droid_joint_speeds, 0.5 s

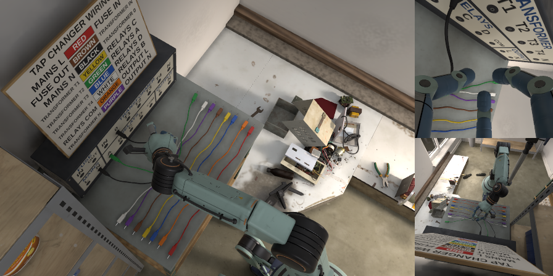R joints -3 4 87 -48 48 116, 617 -102 165, 55 -51 -67, -14 -84 52, 25, tips 0 -21 146, 18 10 146, -18 11 146. Torso joints 20. Base. Camera 298 244 1246, 16 -36 -92, -84 -54 7

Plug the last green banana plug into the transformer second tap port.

[0.27, 0.23, -0.27, 0.05, 0.23, 0.38, 0.82, 0.000, 0.000, 0.000, 0.000, 0.000, 0.000, 0.000, 0.000, 0.000, 0.000, 0.000, 0.000, 0.000]
